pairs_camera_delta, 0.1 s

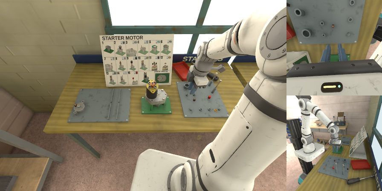R 251 -28 661, 0 62 79, 8 79 -61, 20. Camera 605, 0 -62 -79

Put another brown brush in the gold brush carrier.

position x=+36 y=+19 z=+28 rotation rx=+0.0 ry=+5.6 rz=+6.4
